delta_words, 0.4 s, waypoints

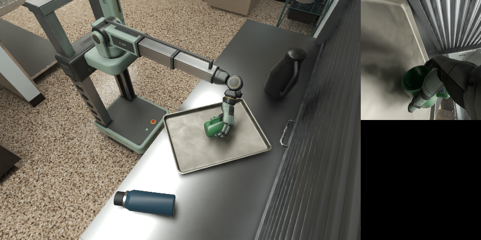R 170 846 530, -56 81 -16, 27 0 -96, 81, tips 15 -13 123, 21 83 125, 4 85 125, -12 83 122. Camera 886, -1 82 57, 100 1 0

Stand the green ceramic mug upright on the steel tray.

R left 2 up 7 tipaway 0 close 26t501541503i499478497m501488498r500494499
